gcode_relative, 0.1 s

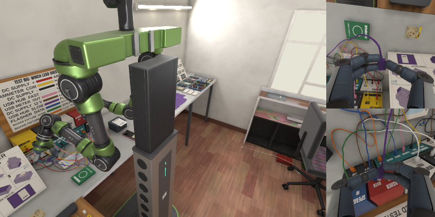R 568 -52 990, 28 23 -93, 15 95 28, 6, tips 0 -12 127, 12 12 129, -12 11 131. L 341 347 1023, 0 0 -100, 0 100 0, 10, tips 0 17 128, 12 -9 130, -12 -11 131. Base. Camera -531 576 1757, 47 -72 -50, -83 -56 2

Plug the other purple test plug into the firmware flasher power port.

T1 G91 G1 X8.6 Y4.8 Z-8.6 A-2.6 B2.6 C3.1 S0.0
T2 G91 G1 X0.0 Y0.0 Z0.0 A0.0 B0.0 C0.0 S0.0
